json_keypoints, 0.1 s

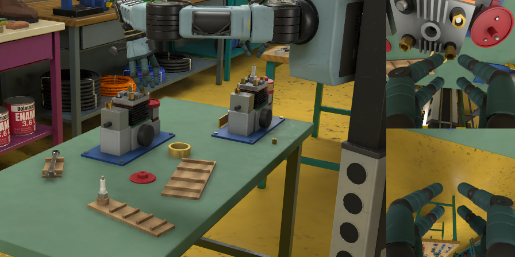R 548 -247 220, 16 -25 -96, 84 54 0, 19, tips 19 -18 131, 19 17 131, -19 17 131, -19 -17 131. L 500 284 195, -25 -14 -96, 50 -87 0, 18, tips 19 17 131, 19 -17 131, -19 -17 131, -19 17 131. Base. Camera -837 1414 648, 67 -67 -32, -69 -72 3
{"right": {"points": [528.8, -216.7, 334.3, 531.4, -257.2, 219.7, 564.0, -236.4, 219.6], "thumb": [18.6, -17.8, 131.0], "index": [18.6, 17.1, 131.0], "middle": [-18.6, 17.3, 130.7], "ring": [-18.6, -16.9, 131.3]}, "left": {"points": [530.1, 301.3, 310.2, 509.8, 267.7, 195.2, 491.1, 300.4, 195.1], "thumb": [18.5, 16.9, 130.5], "index": [18.6, -17.0, 131.1], "middle": [-18.6, -16.9, 131.0], "ring": [-18.6, 16.8, 130.9]}, "base": [0.0, 0.0, 0.000]}

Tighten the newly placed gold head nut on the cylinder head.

{"right": {"points": [528.7, -216.6, 334.4, 531.3, -257.0, 219.8, 563.7, -236.4, 219.7], "index": [18.6, 16.6, 131.0], "middle": [-18.6, 17.4, 130.7], "ring": [-18.6, -17.1, 131.3]}, "left": {"points": [522.1, 309.0, 310.4, 526.4, 269.8, 195.5, 491.6, 284.4, 195.4], "thumb": [18.5, 16.3, 130.5], "index": [18.6, -16.7, 131.0], "middle": [-18.6, -17.3, 131.1], "ring": [-18.6, 17.1, 131.0]}, "base": [-0.1, 0.0, 0.000]}
